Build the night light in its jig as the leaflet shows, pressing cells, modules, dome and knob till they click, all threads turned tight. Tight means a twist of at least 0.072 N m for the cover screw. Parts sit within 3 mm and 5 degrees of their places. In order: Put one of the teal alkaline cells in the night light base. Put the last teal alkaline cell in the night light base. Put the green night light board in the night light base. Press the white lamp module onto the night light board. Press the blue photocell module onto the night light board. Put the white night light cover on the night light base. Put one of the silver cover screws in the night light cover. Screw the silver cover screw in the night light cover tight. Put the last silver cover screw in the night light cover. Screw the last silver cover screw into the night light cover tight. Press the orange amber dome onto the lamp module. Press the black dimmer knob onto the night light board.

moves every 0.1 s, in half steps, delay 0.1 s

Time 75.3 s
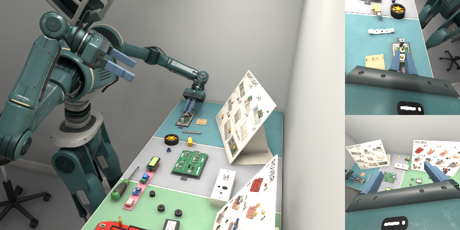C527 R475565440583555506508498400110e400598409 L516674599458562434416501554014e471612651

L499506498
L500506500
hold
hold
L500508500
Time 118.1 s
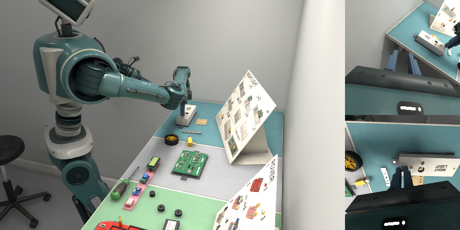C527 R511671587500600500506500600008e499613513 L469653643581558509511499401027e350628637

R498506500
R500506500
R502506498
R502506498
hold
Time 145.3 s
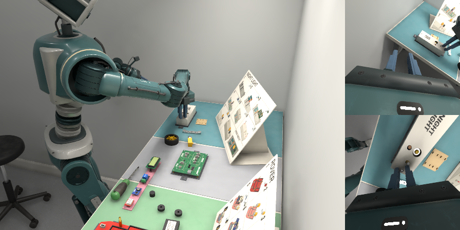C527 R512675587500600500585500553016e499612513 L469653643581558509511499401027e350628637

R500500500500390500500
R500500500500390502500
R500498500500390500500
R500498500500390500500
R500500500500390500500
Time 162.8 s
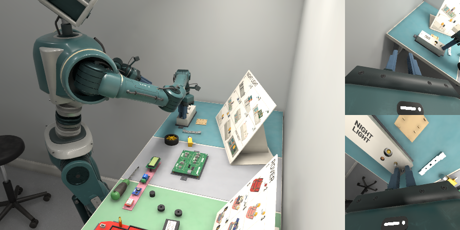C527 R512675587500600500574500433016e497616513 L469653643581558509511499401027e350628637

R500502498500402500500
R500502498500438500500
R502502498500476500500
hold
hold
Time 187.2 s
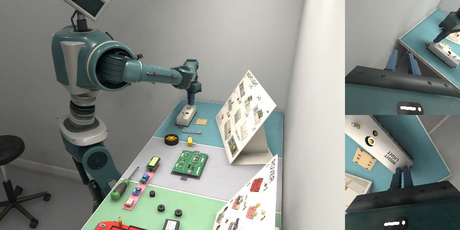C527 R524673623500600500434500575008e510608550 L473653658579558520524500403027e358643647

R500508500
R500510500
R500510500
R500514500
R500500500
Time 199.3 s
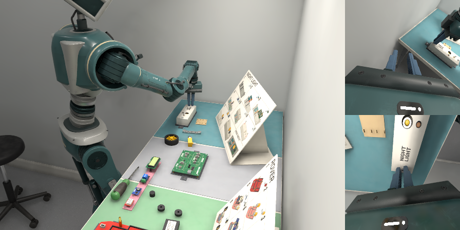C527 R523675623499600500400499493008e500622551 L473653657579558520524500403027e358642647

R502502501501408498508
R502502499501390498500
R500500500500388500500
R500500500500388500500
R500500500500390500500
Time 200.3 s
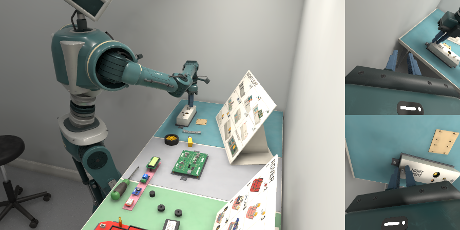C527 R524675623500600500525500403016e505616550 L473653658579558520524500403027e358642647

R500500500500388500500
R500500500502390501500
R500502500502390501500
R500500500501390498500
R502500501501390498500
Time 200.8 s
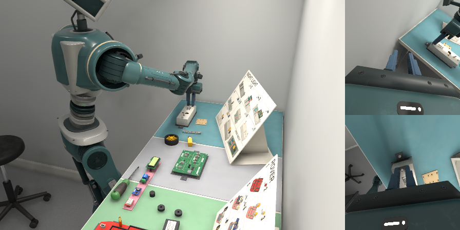C527 R523675622499600500596501471016e507613550 L473653657579558520524500403027e358642647

R500500500500388500500
R500500500500388500500
R500500500502390501500
R500500500502390501500
R500500500500390500500
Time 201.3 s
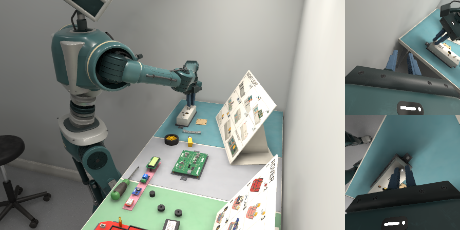C527 R524675623499600500575500566016e508610549 L473653658579558520524500403027e358642647

R500500500501388498500e499500502
R500500500501388498500
R500502500500390500500
R500500500500390500500
R499500502500388500500
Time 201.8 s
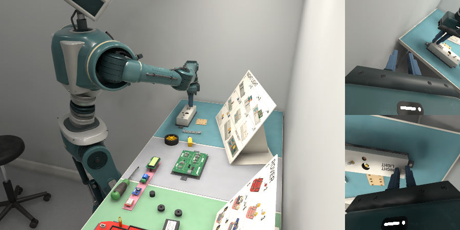C527 R524675622500600500483500599016e509609550 L473653657579558520524500403027e358642647

R500502500500388500500
R500502500500396500500
R502500501502434501500
R501500502502474501500
R500502500
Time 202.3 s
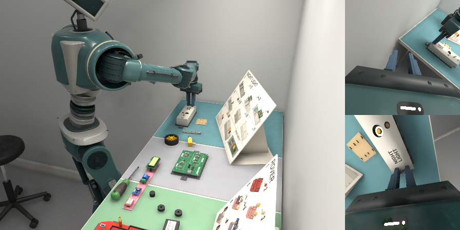C527 R524675622499600500413499549016e510607550 L473653657579558520524500403027e358642646

hold
R498502499500502500484
R498502499498530499500
R498502499498572499500
R502500499499602502500
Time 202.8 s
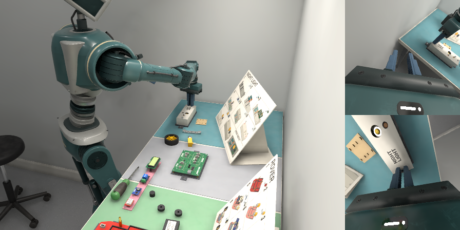C527 R523675623500600500420500560008e510607550 L473653657579558520524500403027e358642647

R501500498499610502500
R500500500500612500500
R500502500500612500500e496514499
R500500500499612502500
R500500500499612502500
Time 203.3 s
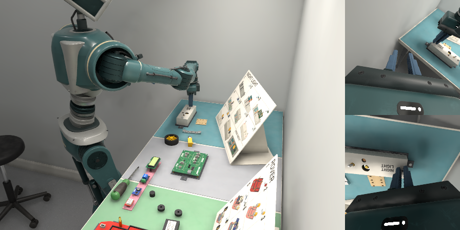C527 R523675622500600500508500600008e509609550 L473653657579558520524500403027e358642647

R500500500500612500500
R500500500500610500500
R502500501500612500500
R502500501500612500500
R502500501500612500500e494514500
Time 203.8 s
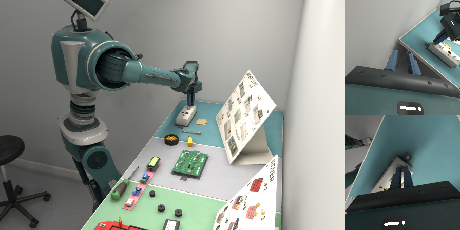C527 R523675622499600500589501546008e508611550 L473653657579558520524500403027e358642647

R502500501500612500500
R502500501500612500500
R502500501500612500500
R502500501500612500500
R502500501500612500500
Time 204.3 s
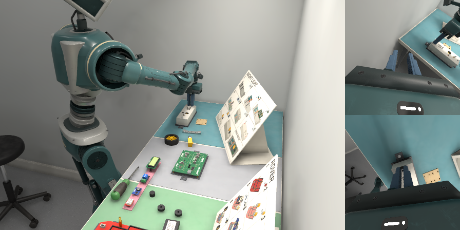C527 R523675622499600500585501448008e507614550 L473653657579558520524500403027e358642647

R502500501500612500500
R502500501500612500500e489516501
R502500501500612500500
R502500501500610500500
R502500501500612500500
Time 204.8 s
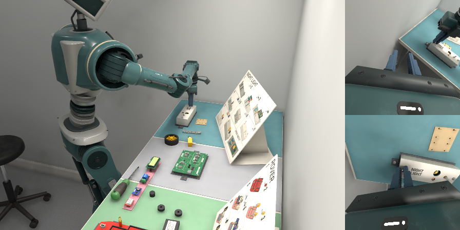C527 R523675622499600500500500400008e504617550 L473653658579558520524500403027e358642647

R502500501500612500500
R502500501500612500500
R502500501500612500500
R502500501498612499500
R502500501500612500500
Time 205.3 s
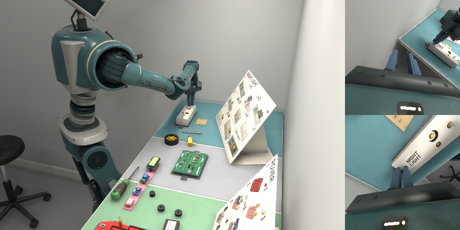C527 R523675622499600500415499448008e502620551 L473653658579558520524500403027e358642646

R502500501501584498500e489516503
R502500501501540498500
hold
R502500501500500500500
hold
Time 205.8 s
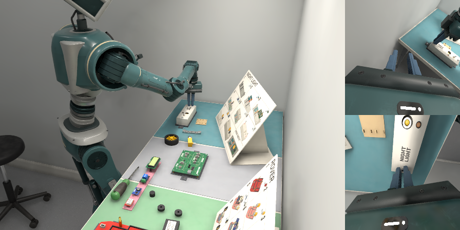C527 R523675623499600500400499494008e500622551 L473653657579558520524500403027e358642647

hold
R502500501501492498510
R502500501501454498508
R500500500500412500500
R498500499500392500500
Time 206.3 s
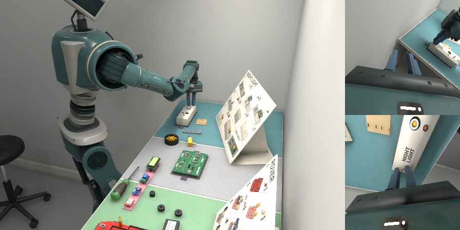C527 R524675623499600500404499472016e501621551 L473653657579558520524500403027e358642647

R500500500501388498500
R500500500501388498500
R500500500500388500500
R500500500500388500500
R500500500500390500500
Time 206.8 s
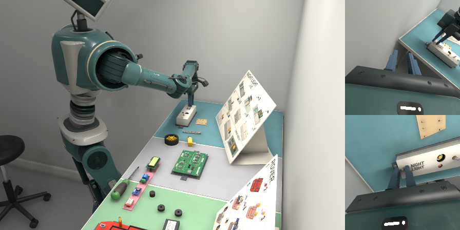C527 R524675623500600500474499403016e504618550 L473653657579558520524500403027e358642647

R500500500502390501500
R500500500502388501500
R500500500501388498500e505494497
R500500500501390498500
R498500499500388500500
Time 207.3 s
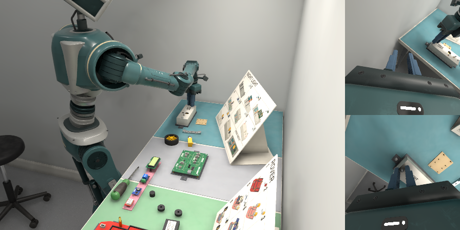C527 R524675622500600500569500427016e506615550 L473653657579558520524500403027e358642647

R500500500500388500500
R500500500500388500500
R500500500502390501500
R500500500502390501500
R500500500501388498500
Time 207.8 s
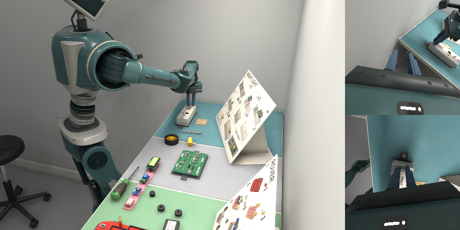C527 R524675622499600500598501521016e508612550 L473653657579558520524500403027e358642647

R500500500501388498500
R500500500500388500500
R500498500500390500500e500496500
R500498500500388500500
R500500500500388500500
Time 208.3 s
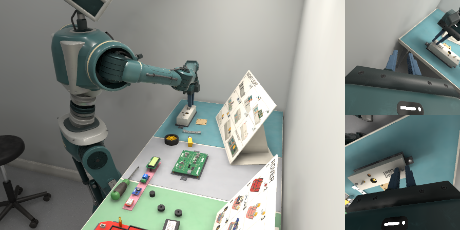C527 R524675622500600500533500594016e509610549 L473653658579558520524500403027e358642647

R500500500500390500500
R500500500502390501500
R500500500502388501500
R500500500501388498500
R500500500501396498500
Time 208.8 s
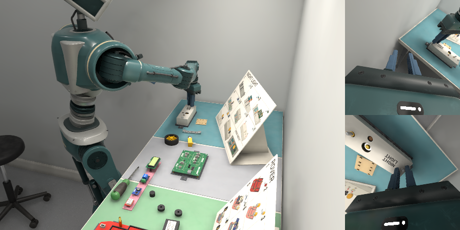C527 R524675622499600500437499578016e510607549 L473653657579558520524500403027e358642646

R500500500500434500500
hold
R500500500500496500500
hold
R500500500
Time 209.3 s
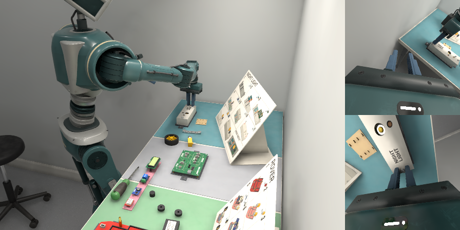C527 R524675622499600500412499547016e510606550 L473653657579558520524500403027e358642646

R500500500500508500484
R500500500500546500500
R500500500500586500500
R500500500499606502500e496512501
R500500500499610502500
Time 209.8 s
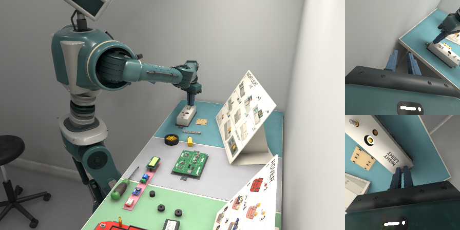C527 R524675623500600500439500579008e510607550 L473653658579558520524500403027e358642646

R500500500500612500500
R500502500498612499500
R500500500499612502500
R500500500500612500500
R502500499500612500500
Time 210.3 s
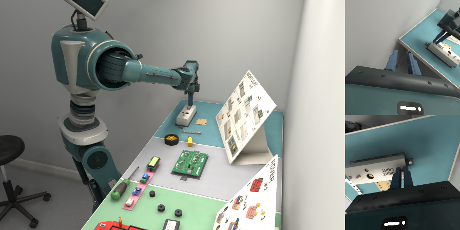C527 R523675623499600500535500593008e509609550 L473653658579558520524500403027e358642646

R502500499500610500500
R502500499500610500500e494516498
R500500500500612500500
R500502500500612500500
R500502500500612500500
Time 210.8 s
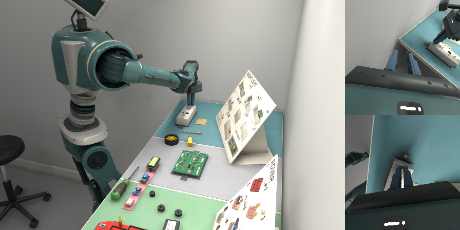C527 R523675623499600500598501519008e507612550 L473653657579558520524500403027e358642646

R500500500500610500500
R500500500499610502500
R500500500499612502500
R500502500499612502500
R500502500500610500500
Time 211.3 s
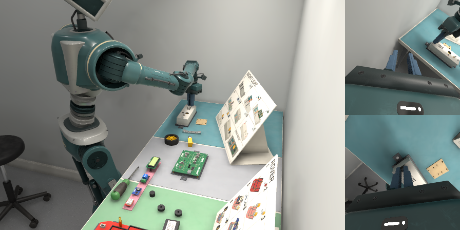C527 R524675622499600500567500426008e506614550 L473653657579558520524500403027e358642646

R500502500500610500500
R500500500499612502500e489516503
R502500501499612502500
R502502501500612500500
R502500501500612500500
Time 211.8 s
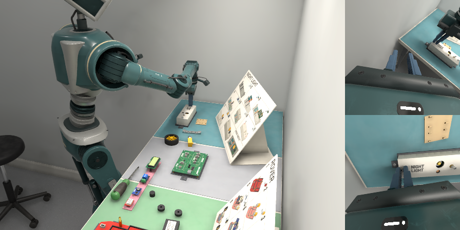C527 R523675622499600500472500404008e504617550 L473653657579558520524500403027e358642646

R502500501500610500500
R502500501500610500500
R502502501500612500500
R502502501500604500500
R502502501500566500500
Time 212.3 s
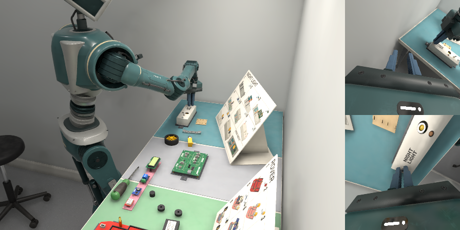C527 R523675622499600500404499473008e502620551 L473653657579558520524500403027e358642646

R502500501500524500500
hold
hold
R502500501500454500510e501500498
R502500501500408500508
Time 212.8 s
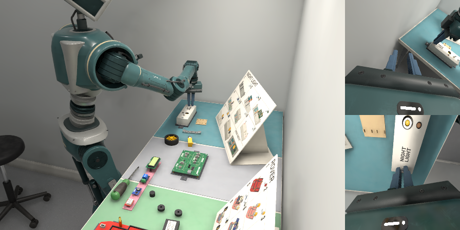C527 R523675622499600500401499489008e501621551 L473653657579558520524500403027e358642646

R500500500501388498500
R500500500502388499500
R498500499500388500500
R500500500500388500500
R500500500500390500500
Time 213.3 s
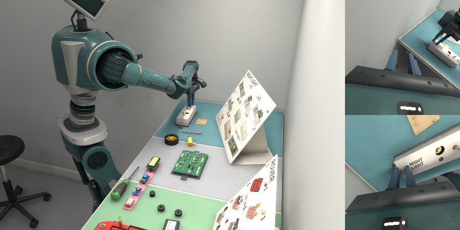C527 R524675623500600500456500410016e504619550 L473653657579558520524500403027e358642647

R500500500500390500500
R500500500502388501500
R500500500502388501500
R500500500501390498500
R500500500501390498500e504494501
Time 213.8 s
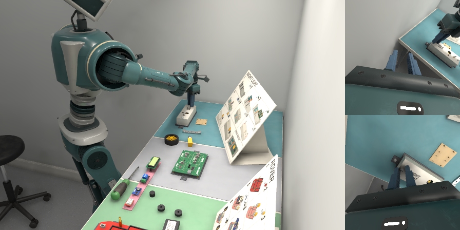C527 R524675622499600500554500416016e506615550 L473653657579558520524500403027e358642647

R500500500500388500500
R500500500500388500500
R500500500502388501500
R500500500502390501500
R500500500501390498500
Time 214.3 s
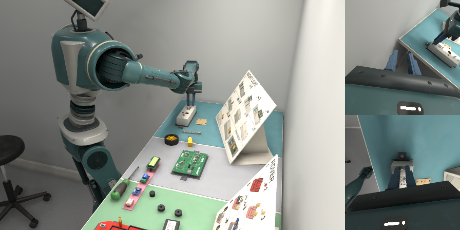C527 R524675622499600500600501502016e507612550 L473653658579558520524500403027e358642647

R500500500501388498500
R500500500500388500500
R500500500500390500500
R500498500500390500500
R500498500500388500500
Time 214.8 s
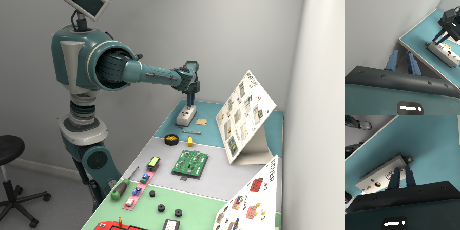C527 R524675622500600500551500586016e509610550 L473653657579558520524500403027e358642647

R500500500502388501500e502498501
R500502500502388501500
R500500500500388500500
R500498500501390498500
R498500501501390498500
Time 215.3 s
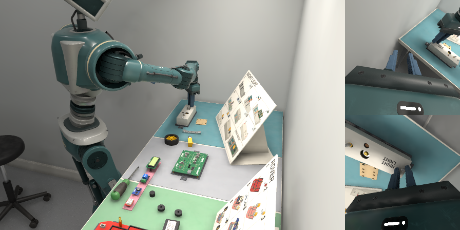C527 R524675622499600500453500588016e509608550 L473653657579558520524500403027e358642646

R500500500500396500500
R500500500500434500500
R500500500500474500500
hold
hold
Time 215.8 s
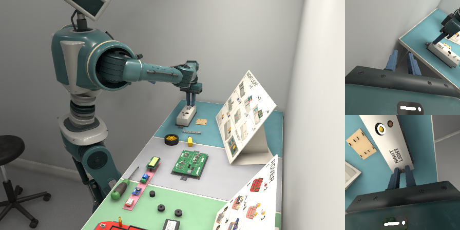C527 R524675622500600500411500546016e510606550 L473653657579558520524500403027e358642646

R500500500500546500484
R500500500500592500500
R500500500499610502500
R500500500499610502500e496514499
R500500500500612500500
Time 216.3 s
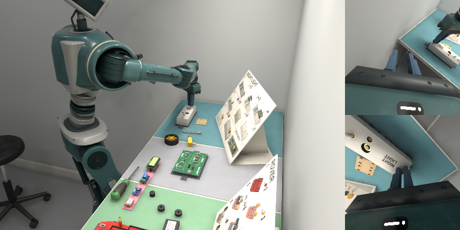C527 R523675623499600500455500589008e510607550 L473653658579558520524500403027e358642646

R500500500500612500500
R502500501500612500500
R502500501500610500500
R502500501500612500500
R501500498500612500500
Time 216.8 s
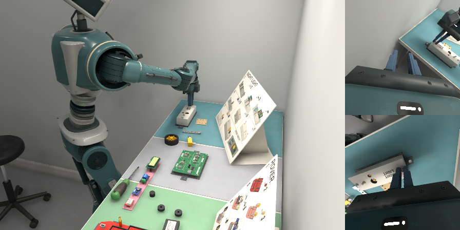C527 R523675623499600500552500585008e509609550 L473653658579558520524500403027e358642647

R501500498500612500500
R502502501500612500500
R502502501500610500500e491514502
R502500501500612500500
R502500501500612500500
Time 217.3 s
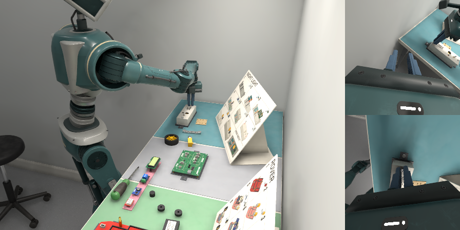C527 R523675623500600500600500500008e508612550 L473653658579558520524500403027e358642647

R500500500500612500500
R500502500500610500500
R500500500500610500500
R500500500499612502500
R500500500499612502500e491516502
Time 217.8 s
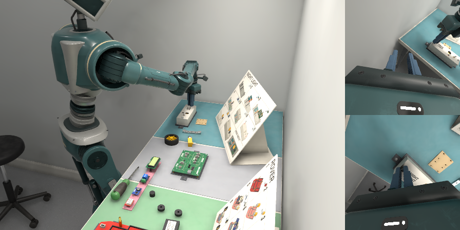C527 R523675622500600500551500414008e506614550 L473653657579558520524500403027e358642646

R500502500500610500500
R500502500500610500500
R502500501500612500500
R502500501499612502500
R502500501500612500500
